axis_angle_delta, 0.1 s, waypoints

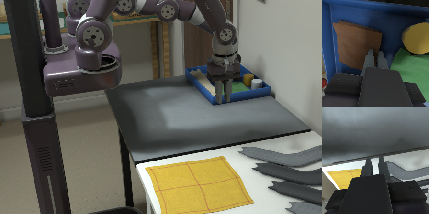R 444 -267 147, 0 0 -100, 100 0 0, 19. L 645 158 26, 14 30 -94, 1 -95 -31, 12. Base. Camera -70 -1512 766, 21 88 -43, 96 -26 -5

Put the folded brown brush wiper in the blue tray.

right position: -0.1 0.0 0.1; rotation: 0.07 0.99 -0.12 0.2
left position: 0.0 -0.3 0.1; rotation: -0.59 -0.76 -0.26 0.4; gripper: 1.7
base: 0.0 0.0 0.0
